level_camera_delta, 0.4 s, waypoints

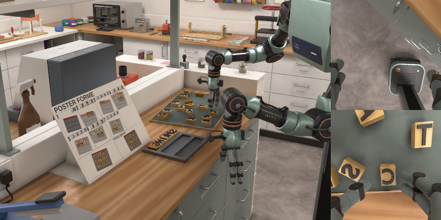R 234 694 1877, 1 100 1, 36 -1 93, 45, tips 0 -32 146, 12 31 147, -12 31 147. L 210 654 1174, 0 100 0, -16 0 99, 126, tips 0 75 145, 12 -74 147, -12 -74 147. Base. Camera 760, 0 36 93, 100 0 0

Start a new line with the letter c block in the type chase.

R501500501500500500501t500500500i500500500m500500500 L501499501500500500500 B500499500
